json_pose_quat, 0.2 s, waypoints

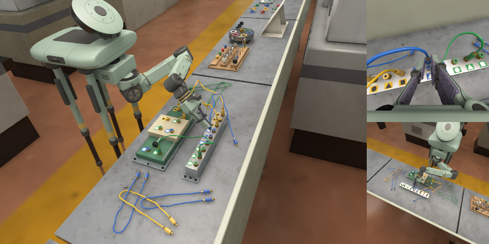R 732 -115 142, 69 -13 -71, -22 -97 -4, 13. Base. Camera 1076 -946 893, -38 68 -63, 90 42 -9
{"arm": {"position": [0.732, -0.115, 0.142], "rotation": [0.024, 0.917, -0.111, 0.381], "gripper": 0.013}, "base": [0.000, 0.000, 0.000]}

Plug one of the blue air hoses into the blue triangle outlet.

{"arm": {"position": [0.733, -0.116, 0.128], "rotation": [0.027, 0.916, -0.109, 0.384], "gripper": 0.000}}
